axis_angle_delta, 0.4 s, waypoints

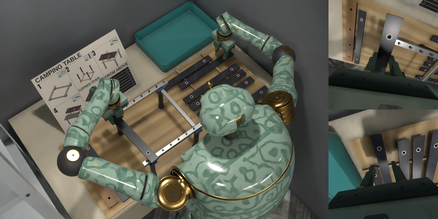R 527 -432 88, 0 1 -100, -100 0 0, 46. L 475 186 230, 0 0 -100, 7 -100 0, 33. Base. Camera -244 462 1557, 41 -29 -86, -62 -79 -3

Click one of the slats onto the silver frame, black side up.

right position: 0.0 0.1 0.0
left position: -1.0 0.0 -0.1; rotation: 0.01 0.12 -0.99 5.4; gripper: 2.3
base: 0.0 0.0 0.0
